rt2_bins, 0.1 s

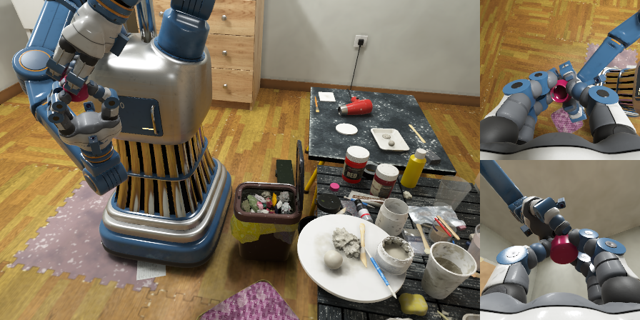R 528 121 537, 18 13 97, 57 -82 0, 20, tips 0 -21 114, 18 20 115, -18 24 117. L 535 123 578, 19 -60 -78, -97 -25 -4, 13, tips 0 19 116, 15 -13 115, -16 -20 118. Camera 984 480 777, -80 -14 -59, -18 98 1

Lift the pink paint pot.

0 128 128 128 128 128 128 244 128 128 128 128 128 128 128 128 128 128 128 128 128 128 128 223 128 129 128 128 127 128 128 127 128
